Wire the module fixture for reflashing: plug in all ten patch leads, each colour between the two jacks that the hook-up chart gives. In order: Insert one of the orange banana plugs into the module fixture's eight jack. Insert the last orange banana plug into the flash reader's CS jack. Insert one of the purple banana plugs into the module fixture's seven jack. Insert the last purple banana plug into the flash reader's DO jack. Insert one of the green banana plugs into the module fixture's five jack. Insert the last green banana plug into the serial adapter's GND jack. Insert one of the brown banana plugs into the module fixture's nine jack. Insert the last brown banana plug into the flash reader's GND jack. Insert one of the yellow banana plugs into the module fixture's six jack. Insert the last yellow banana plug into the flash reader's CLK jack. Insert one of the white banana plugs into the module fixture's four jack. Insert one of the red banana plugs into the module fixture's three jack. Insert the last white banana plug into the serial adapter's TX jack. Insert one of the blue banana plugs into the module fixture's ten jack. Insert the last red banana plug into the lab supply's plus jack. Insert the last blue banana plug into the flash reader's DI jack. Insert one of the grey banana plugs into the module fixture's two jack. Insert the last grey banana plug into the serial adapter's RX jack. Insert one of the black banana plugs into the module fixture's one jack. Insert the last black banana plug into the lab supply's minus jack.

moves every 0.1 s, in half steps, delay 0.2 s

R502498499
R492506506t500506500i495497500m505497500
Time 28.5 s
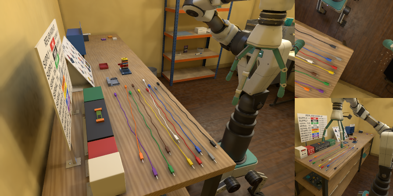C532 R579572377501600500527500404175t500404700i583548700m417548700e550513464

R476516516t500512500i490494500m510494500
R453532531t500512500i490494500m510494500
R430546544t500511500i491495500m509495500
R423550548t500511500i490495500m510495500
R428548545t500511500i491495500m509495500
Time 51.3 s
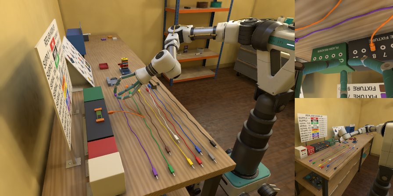C532 R460617448423564507461461417020t500484699i515508699m486508700e542561530

R502490556499548489500
R502490559498548490500
R502492556495548489500
R501494557495550489500
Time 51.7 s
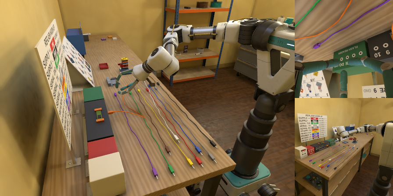C532 R460616459432568526437464431020t500484699i515508699m486508700e540560526

R501496557495550489500
R499496558496550491500
R499498558494548492500e495496489
R498500561492548493500
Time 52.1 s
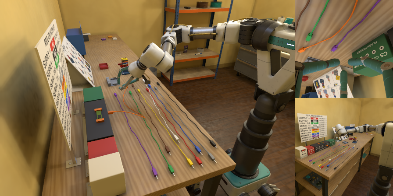C532 R461615469445573541419466452020t500484699i515508699m486508700e539559523

R498500561492548493500
R496502562492548493500
R498506561493548494500
R496506562491548495500
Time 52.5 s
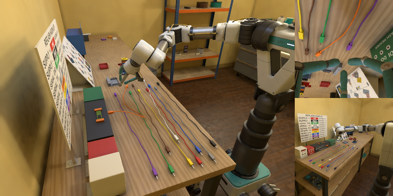C532 R461616480461577550408469477020t500484699i515508699m486508700e538559522

R498508561491548495500
R498510561489548496500e498500496
R498514561489548496500e496492497
R496516562490548498500e497484499
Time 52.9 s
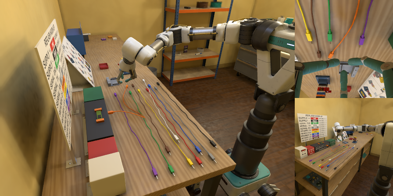C532 R462618490478581554404471503020t500484699i515508699m486508700e538560521

R497518563490548498500e496486497
R497522563489548501500
R500538569491542500500
R499554572492536502500
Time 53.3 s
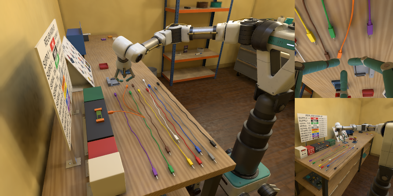C532 R462621500494584553408474531020t500484699i515508699m486508700e537558520

R500562560496524500500
R501556539
R503538521
R503518507
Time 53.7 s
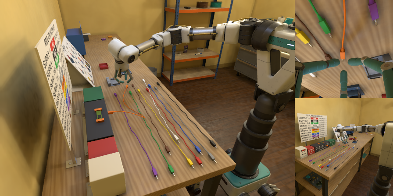C532 R462630510504586550416476549020t500484699i515508699m486508700e538560522

hold
hold
hold
R506506499498498501500
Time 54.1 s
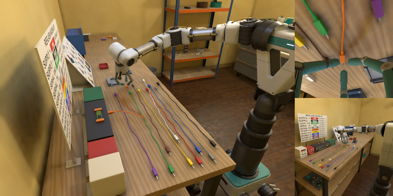C532 R462634512504586550417476549020t500484699i515508699m486508700e539562522

R511514499498496501500
R511520499
R508522498501498502500
R504520498
R504518498
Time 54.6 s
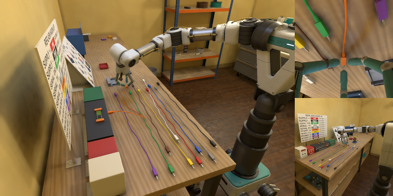C532 R463636512503587549416476548020t500484699i515508699m486508700e540563523

hold
hold
R504500498
hold
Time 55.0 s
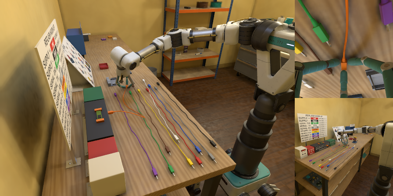C532 R463640512503587550416475548020t500484699i515508699m486508700e540565523

hold
Rt500504500i496498500m505497500
hold
Rt500504500i496498500m505497500
Rt500501500i499500500m502499499
Rt500505498i493496497m508496496
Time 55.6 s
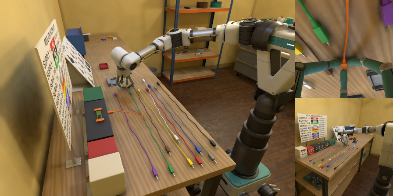C532 R463640512503587550416475548014t500487699i512507700m488507700e540565523

Rt500506498i491495497m510494496
R504486498500498500500i492495497
R505464496500496500500t500505498
R506444488501486502500i493494497m506497498
R508430480503472501500t500507497i492492496m505497498e508470525
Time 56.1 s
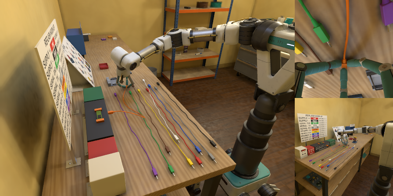C532 R463639512503586550416475548008t500489699i510507699m493504698e540565523

R511430472504460500500i491491496m505497498e509468529
R512438470506454499500t500507498
R514448464507452501500
R515454462507450501500
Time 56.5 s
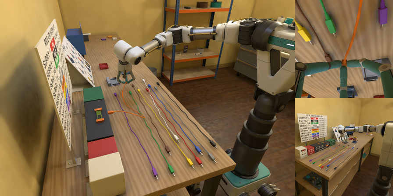C532 R463629509494586551410474534005t500489698i510507699m496502697e541561527

R515460457505450502500
R514464456505450502500
R513468452505450502500i492490496m504499499
R512472450506450504500
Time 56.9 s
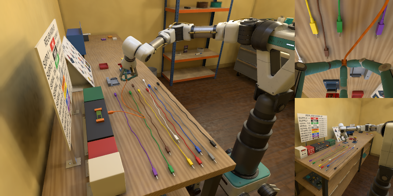C532 R464622503479584550404472507005t500489698i510507699m496502697e543558532

R513476447506450504500
R513478447506450504500e511488519
R511482448504450505500
R510486447504450505500
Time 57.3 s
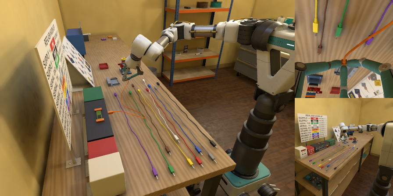C532 R464618495464582545407471479005t500489699i510507699m497502697e545557535

R508490447504450505500
R508492447504450505500
R506496446503450505500
R504498447501448506500
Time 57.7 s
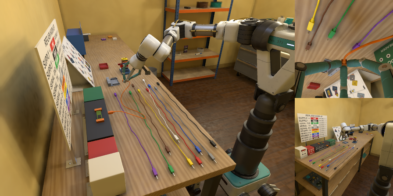C532 R465616486451580536417470453005t500489699i510506699m497502697e547555538

R502502448501448506500t500508498i492489496m503499499
R498504450501450506500
R498506450501450506500
R495510452501450506500
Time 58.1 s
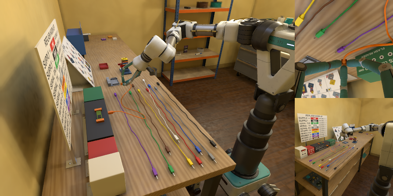C532 R464616477440578521435468432005t500489699i510506699m497502697e550556542

R491514453501448506500e520500524
R489516454502448508500
R486518456499448507500t500509497m501499500
R483522459499448507500
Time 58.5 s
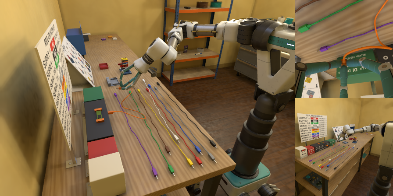C532 R462618468435576504457467416005t500489699i510506699m497502697e552557545

R474530459499450507500
R464540457499454507500i491489495m502498499
R458546458498462505500
R457546465
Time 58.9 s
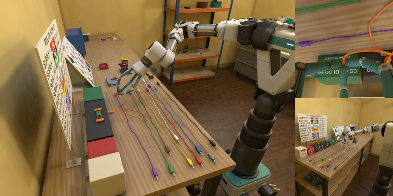C532 R458622460433573485483466408005t500489699i510506699m497502697e555557548

R466536476
R480520485i492489496m501499500
hold
Ri489494496m505498498
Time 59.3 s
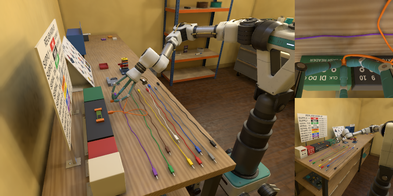C532 R452630455435572476496465406004t500489699i510506699m497501697e553560545

R504498498
hold
hold
R500498500497500508500
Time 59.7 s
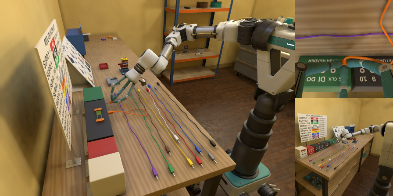C532 R451630454435572476496465406004t500490699i509508699m497502697e552561544

R500498500496498515500
R501500502493498519500
R502498499493498519500
hold
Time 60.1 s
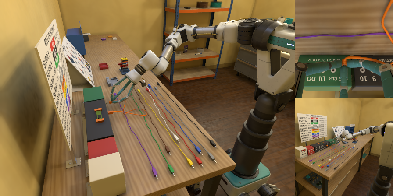C532 R450630454432568475498464407004t500490699i509508699m497502697e553562544

hold
R502496499
hold
hold
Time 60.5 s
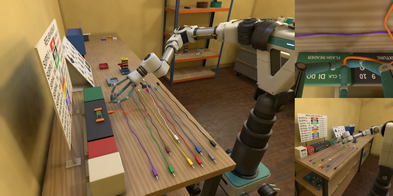C532 R450630454428563472501461408004t500490699i509508699m497502697e555565546

hold
R501496502500498504500
R501496502499496507500
R498496501
R495496498
R491496495e496498497
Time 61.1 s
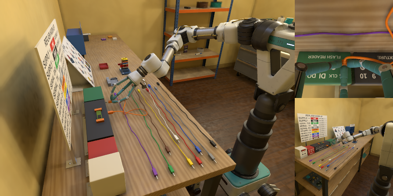C532 R450630454427562472502461408004t500490699i509508699m497502697e555565547

R491496495e493496494
Re496496497
hold
hold
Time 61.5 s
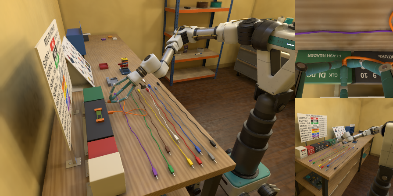C532 R448630454426561471504461408004t500490699i509508699m497502697e555565546

hold
hold
R501498497t500512496i485489494m509495496
Ri484489493m510494495
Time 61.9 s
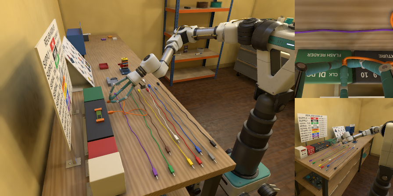C532 R448630454426561471504461408004t500490699i509508699m498502697e555565546

R496498495t500513495i484488493
R491498495
R488498493t500513495i483488492m511493495
R486498493t500515494i480486491m513492494
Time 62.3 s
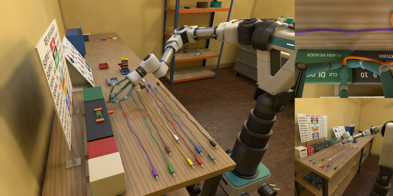C532 R448630454426561471504461408003t500490699i509508699m498501696e555565546

Rt500517493i478485489m515491493
R494498496t500518493i477484489m516490492
hold
hold
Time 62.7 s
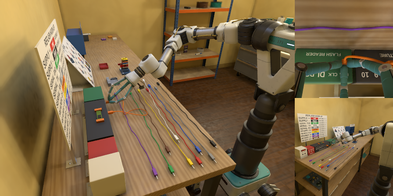C532 R446630453426561471504461408002t500491698i509507699m499501696e554565545

R503500496499502503500t500516494i479486490m513492494
R508500498498504505500t500507497i488491495m503497498
R517502499497506508500t500498500i499497499m492504502
R522502500497506508500t500495501i503500500m489506503
R524500500497504508500t500496501i504499500m488507504
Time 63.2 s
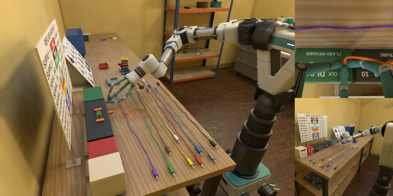C532 R446630453425560471504460408003t500490698i509508699m499501696e554566545

R521498501498504505500t500497501i504499501m494503502
Rt500499501m499501501
R508498498499502503500i500501500
Rt500501500
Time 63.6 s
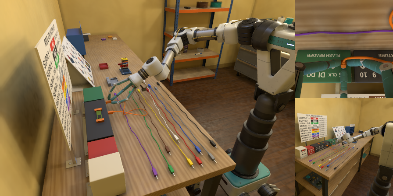C532 R449630453422557472503459409017t500485699i513507699m487508700e555568546

Ri499500500
R502496499
hold
hold
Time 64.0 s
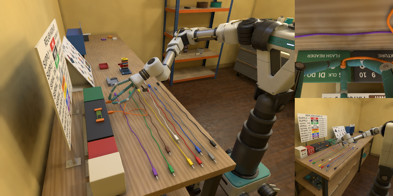C532 R450630453421556473502459409016t500485700i512507700m487508700e556568546

hold
R502496499
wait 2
Rt500506500i495497500m505497500
R502496499
Rt500506500i495497500m505497500
Rt500502500i495497500m505497500
Ri499499500m505497500
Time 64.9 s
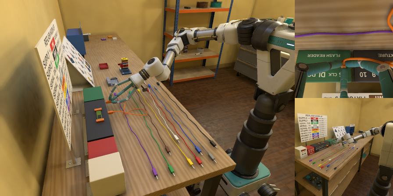C532 R449630453421556473502459409006t500490700i508505700m492505700e556568546

Rm505497499
Rt500501499i500500499m505497499
Rt500507498i491495497m506496497
Rt500509497i488493496m509495496
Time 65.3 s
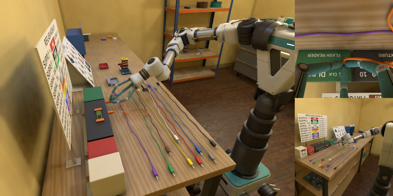C532 R449630454421556473502459409002t500491700i508505700m496502700e556568546

Ri490494496
Rt500508497
R497498499
R494496496
R488492494
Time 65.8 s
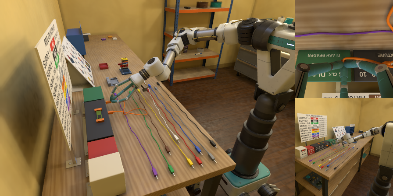C532 R450630453421556473502459409000t500493699i506503700m498502699e556568546

R485490492
R482490491i490495496
R482490491
R480490490
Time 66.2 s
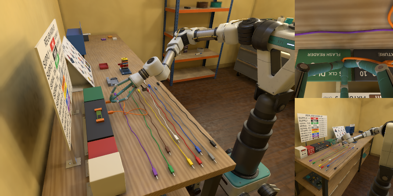C532 R449629453422556473502459409000t500493699i506502699m499502699e555568546

R481494489
R484492490
R481492489
hold
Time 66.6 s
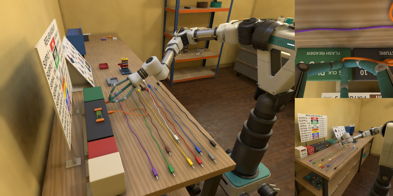C532 R448629453422556473502459409000t500492699i507502699m499502699e555568545

hold
hold
R491494495t500508498i491498497m504497497
R499494498t500502499i497501499m497501499
R504496498t500495500i505506500m489505501
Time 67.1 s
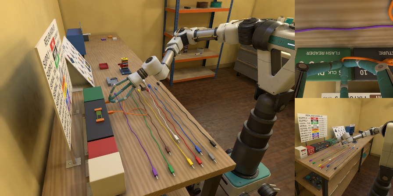C532 R447629453422557473501459409000t500491699i507501699m500501699e554568544

R508492498t500492500i507507500m488506501
R516478492t500492501i508507501e504488509
R528462484500498500500t500495501i504503501
R541444461502490495500t500499500i501500500
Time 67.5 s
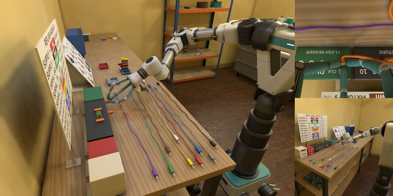C532 R448628452422556473502459409015t500485699i512507699m488506699e555568545

R550438438506480488500t500501500m499501500
R552444424508470485500
R551456420511462481500
R548468420510458480500
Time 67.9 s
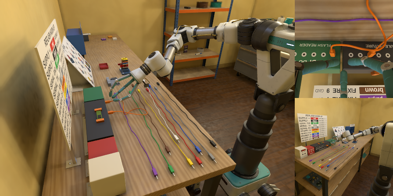C532 R454621446425559469506460409020t500483699i515508699m486508699e554564546

R545474419512456479500
R545476417513456481500e468450466
R545480417514456482500e465450459
R544484415515456484500e465452455
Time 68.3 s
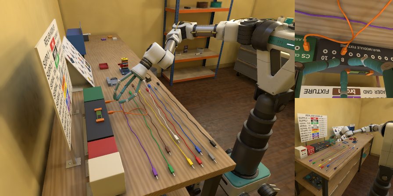C532 R462617432441568457523464410020t500484699i514508699m486508699e551558543

R543486413514454487500e464458448
R544488410515454489500e463462440
R545492408514454491500e462466434
R545494408514454491500
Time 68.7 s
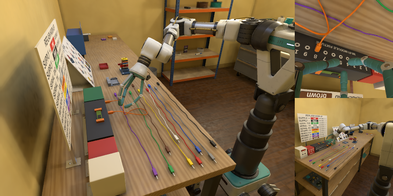C532 R470615418458576450542468415020t500484699i514508699m486508699e545550536

R544498406513454494500
R546498405513452494500
R545500403511452495500
R545502403510452498500
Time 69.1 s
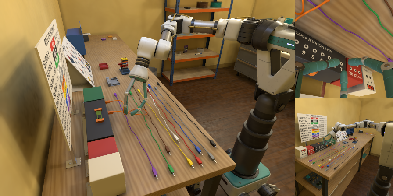C532 R477615403475581447561471426020t500484699i514508699m486508699e539545524

R545506403510452498500e472500409
R547510402508452498500e475504406
R547512402506452499500e478506402
R546516401504452500500e481514396
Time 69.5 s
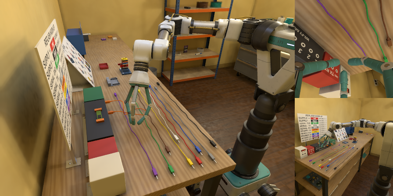C532 R485616388491585447578473444020t500484699i514508699m486508699e533544510

R546520401504450500500e487522393
R546526401504452500500e491528384
R547532398503454501500e497534382
R547546398501464502500e502538388
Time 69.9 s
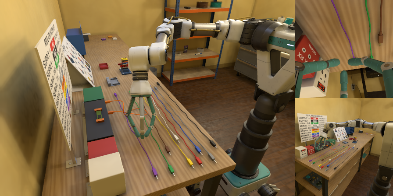C532 R493619372505586449591474466020t500484699i514508699m486508699e530545493

R547556402501474502500e508542401
R536562427e509540425
R524556453e508536452
R514538478e505524478
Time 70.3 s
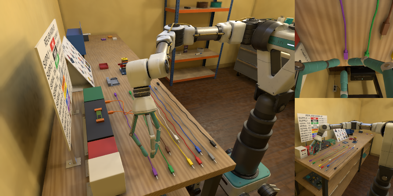C532 R501627356515587452596475485020t500484699i514508699m486508699e530550475

R507518492498500501500e503514492
hold
hold
hold
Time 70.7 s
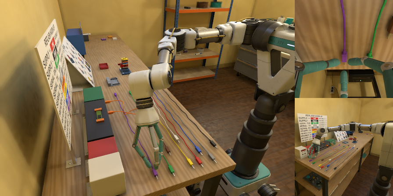C532 R503633352516587452596475486020t500484699i514508699m486508699e531555469

hold
R504508498
R505518497500498500500
R505526497
R504526498
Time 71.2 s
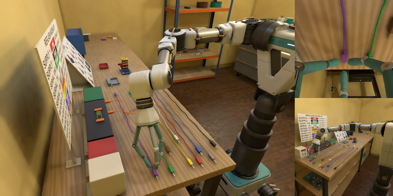C532 R503634352516586452596475486020t500484699i514508699m486508699e531555469

R504524498
R504520500
hold
R502504499
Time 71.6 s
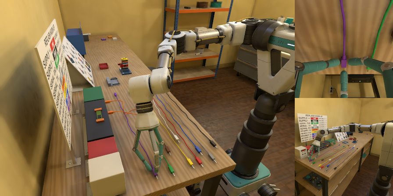C532 R503638352516586452596475487020t500484699i514508699m486508699e531558469

hold
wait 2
Rt500504500i496498500m504498500
hold
Rt500504500m504498500
